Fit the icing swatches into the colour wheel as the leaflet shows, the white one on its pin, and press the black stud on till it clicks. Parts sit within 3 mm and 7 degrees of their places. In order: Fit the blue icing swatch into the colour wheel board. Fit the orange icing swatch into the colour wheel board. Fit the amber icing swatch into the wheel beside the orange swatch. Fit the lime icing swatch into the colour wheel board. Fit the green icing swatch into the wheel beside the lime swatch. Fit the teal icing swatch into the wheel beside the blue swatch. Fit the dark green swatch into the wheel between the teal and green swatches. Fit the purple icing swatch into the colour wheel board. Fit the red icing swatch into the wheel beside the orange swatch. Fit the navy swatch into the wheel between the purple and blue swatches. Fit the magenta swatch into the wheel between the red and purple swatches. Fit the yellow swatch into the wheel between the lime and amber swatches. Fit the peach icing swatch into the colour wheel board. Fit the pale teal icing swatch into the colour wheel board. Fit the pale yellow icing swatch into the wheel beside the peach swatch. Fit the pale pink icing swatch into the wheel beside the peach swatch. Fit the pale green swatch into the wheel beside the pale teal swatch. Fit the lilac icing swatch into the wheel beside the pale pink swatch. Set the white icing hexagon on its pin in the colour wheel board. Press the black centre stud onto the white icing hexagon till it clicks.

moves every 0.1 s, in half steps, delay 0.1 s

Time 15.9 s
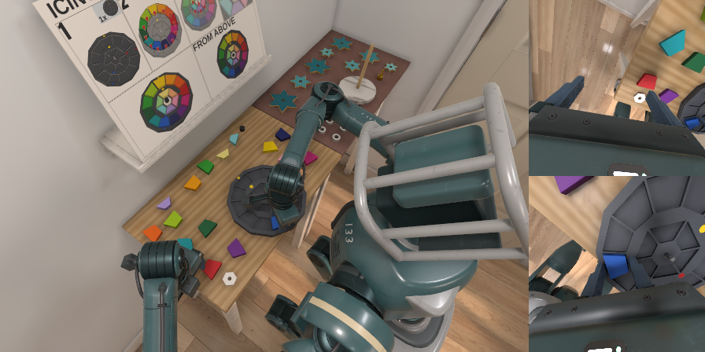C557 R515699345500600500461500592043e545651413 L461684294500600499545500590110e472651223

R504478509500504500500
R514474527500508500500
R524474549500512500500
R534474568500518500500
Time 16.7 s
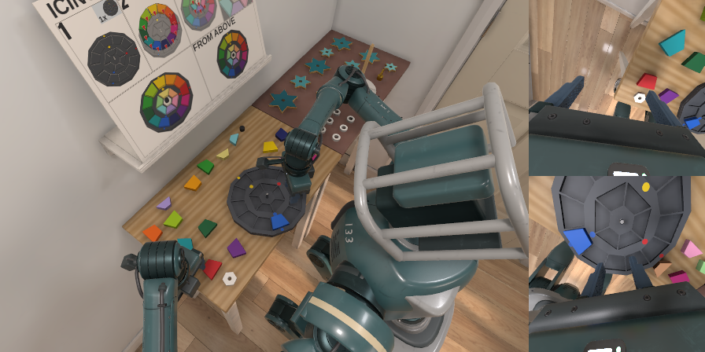C557 R525690365499600500480500598043e564648428 L461684294500600499545500590110e472651223

R560484620500532500500e643500546 L460518553500508500460
R561486622502532499500 L445524573500510500460
R561486622502532499500 L435528586501512502460
R558488616499530498500 L429532592501514502463
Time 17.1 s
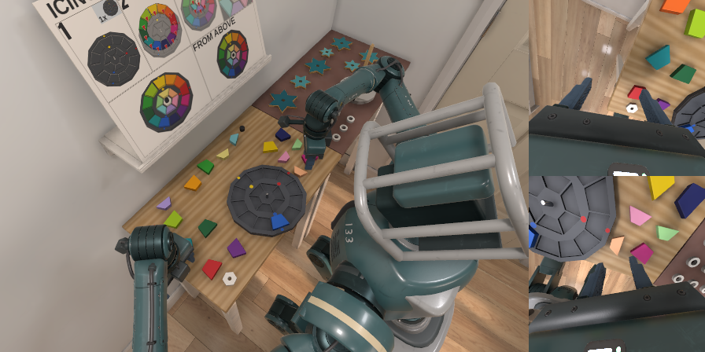C557 R538686391499600500503500600043e594649438 L453687304501600499549500587080e466652233

R555490609499530498500 L427532596501514502500
R547492597502526499500 L430530594501512502500e475502596
R539494583502522499500 L438528587501512502500e483498591
R532496567502518499500 L447522574501510502500
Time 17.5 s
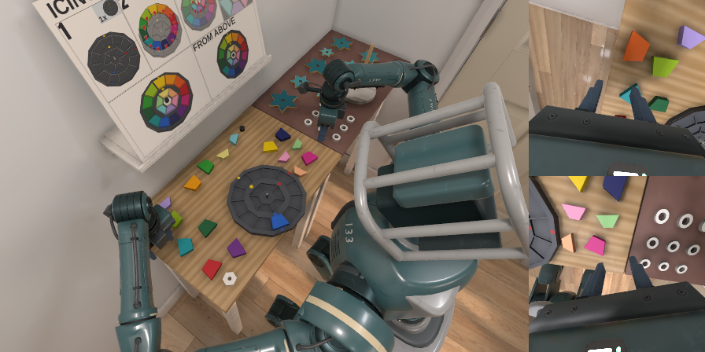C557 R550684414499600499525501597043e618651437 L437694324501600499558500582044e458653254

R523498547502512499500 L463514554501508502500
R512498521 L481506526
hold
R500500500500500500500
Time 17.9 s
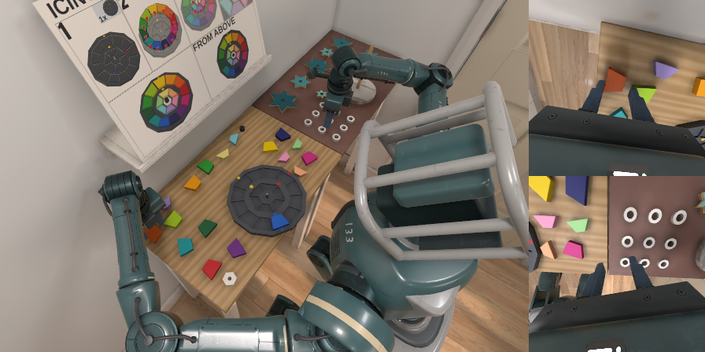C557 R556683424500600500534500594043e626651435 L429697336500600499562500578043e457653268

hold
L498504501
L497512497502502499500
L496518495502504499500
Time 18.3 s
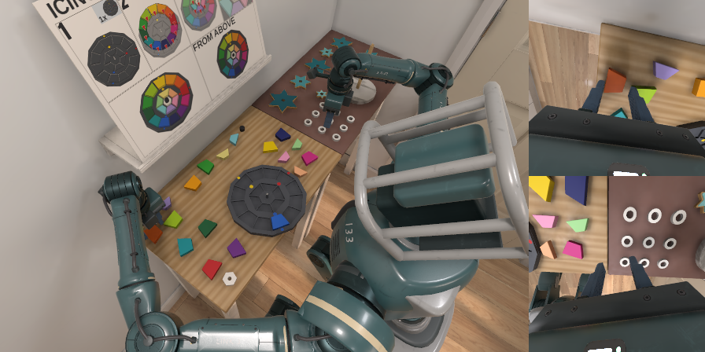C557 R556683425500600500534500594043e626651435 L429698336500600500562500578043e457654267

L498518496
L500518500
L501516502
L500512500500500500486
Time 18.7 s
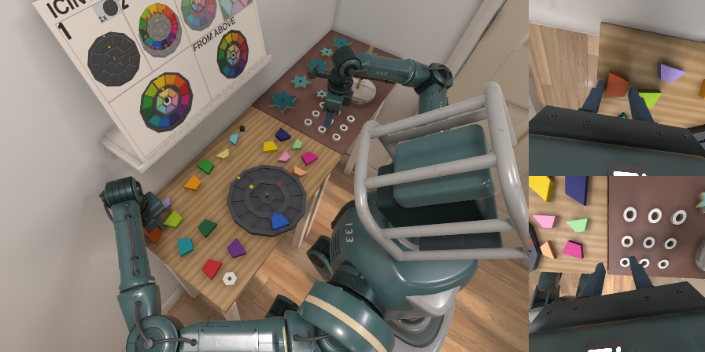C557 R556683425500600500534500594043e626651435 L429702335500600500564500577043e457655266

L500504500
hold
hold
hold
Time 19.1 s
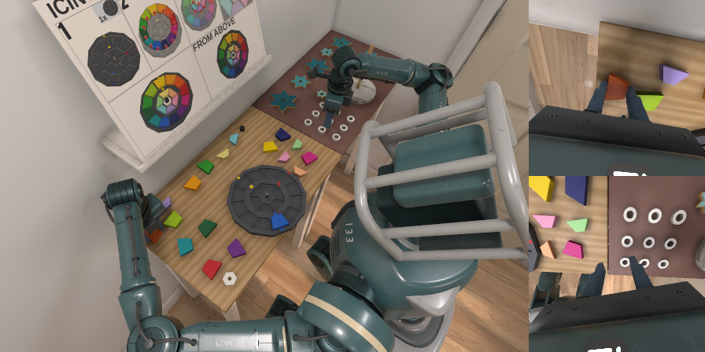C557 R556683424500600500534500594043e626651435 L429703335500600500564500577033e457656266

hold
L500498500
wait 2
L500488500
L503478503500504500500
L521474513501520502500
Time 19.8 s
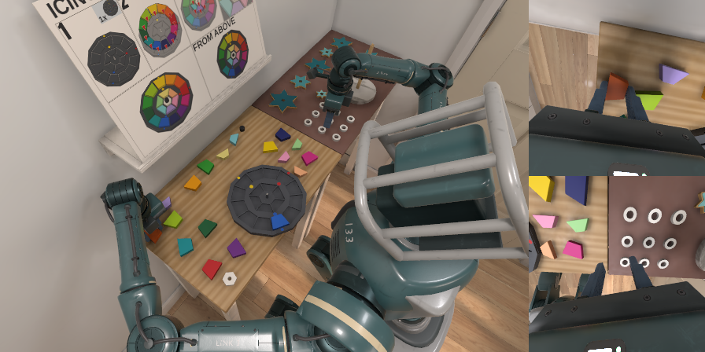C557 R556683424500600500534500594043e626651435 L429702335500600500564500577032e457656266

L543478527501540502500
L565486539498560501500
Re500502500 L583494549498574501500e500492530
L598498559500588500500
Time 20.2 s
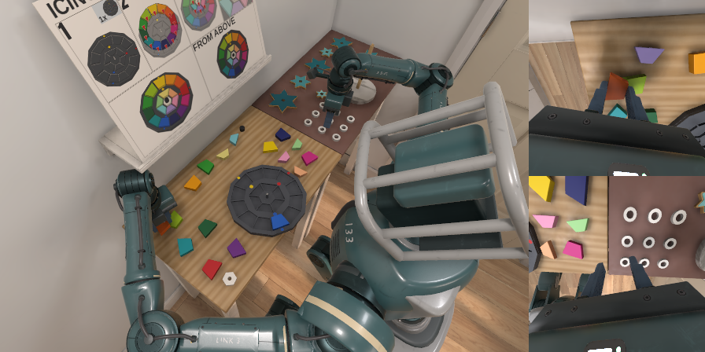C557 R556683424500600500534500594043e626651435 L437697341500600500583500556032e457654269

L610498565500598500500
L615500567498604501500
L618498568500606500500e511498569
L618494570500606500500e517494578
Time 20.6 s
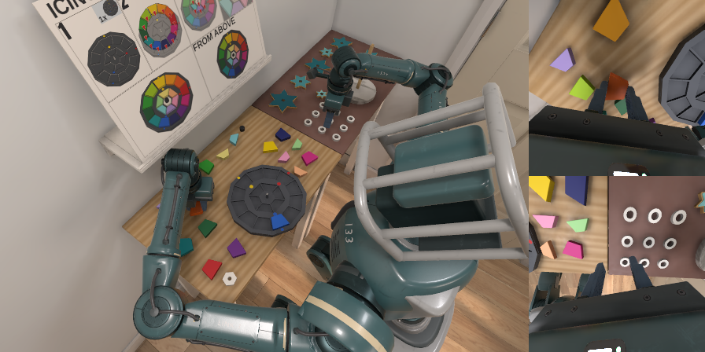C557 R556683424500600500534500594043e626652435 L460697354499600500599501487032e458654280

L616492569500606500500e525488585
R500500500e497496499 L614494570500606500500
L607494569500602500500
L600496563500596500500
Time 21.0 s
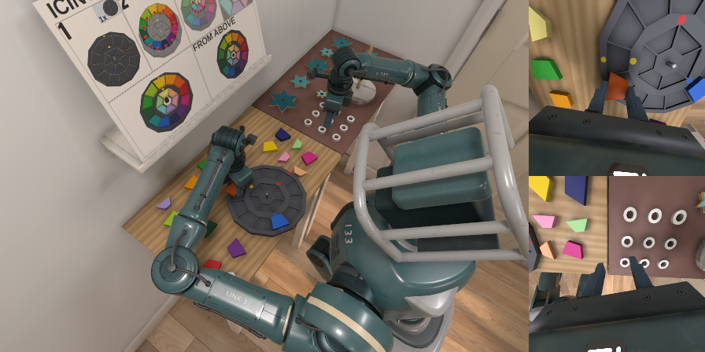C557 R556683425500600500534500594043e626652435 L486696369500600500560500420032e463652299

L590502556500584500500
L573502546500568500500
L555502535502552499500
L530502519502530499500
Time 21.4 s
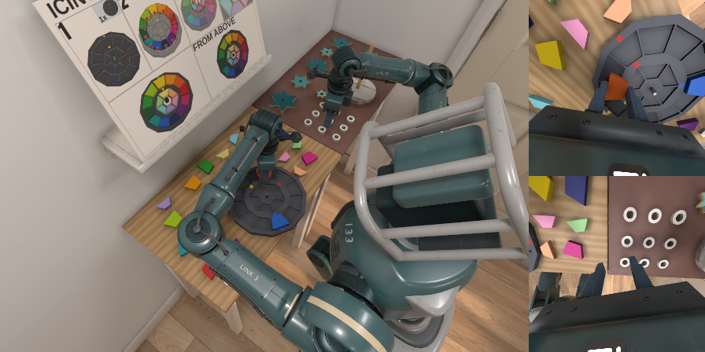C557 R556683424500600500534500594043e626651435 L506696382500600499500499400032e473651316

hold
hold
hold
L498508501
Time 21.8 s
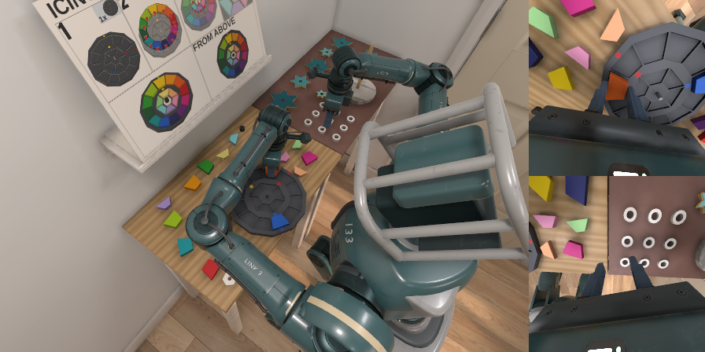C557 R556683424500600500534500594043e626651435 L509696384500600500487500401032e475651318

L496518502
L496522502
L498520501
hold
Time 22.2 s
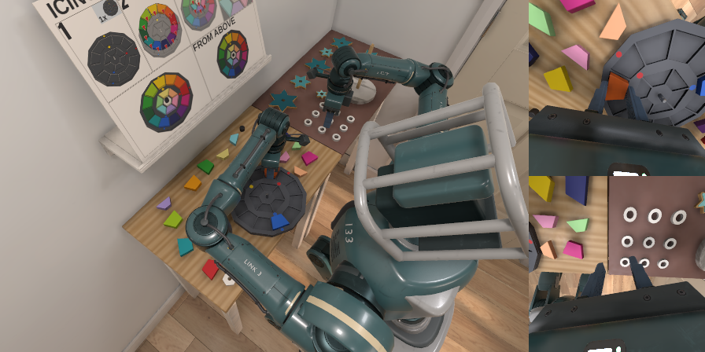C557 R556683424500600500534500594043e626651435 L509699385500600500487500401032e475653318

hold
L500502500
hold
L500502500500500500511
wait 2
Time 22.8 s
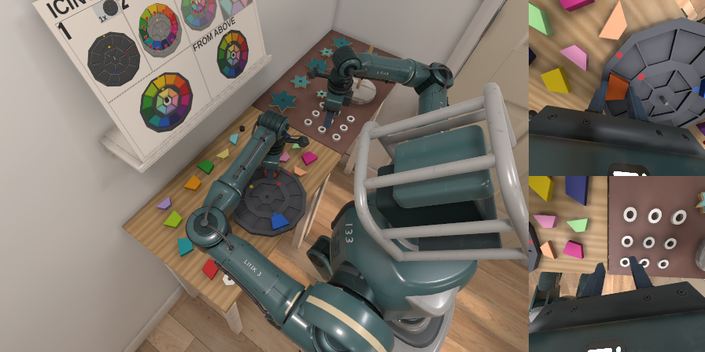C557 R556683424500600500534500594043e626651435 L509700385500600500487500401035e475654318

hold
L500498500
L500488500
L496478500500498500507
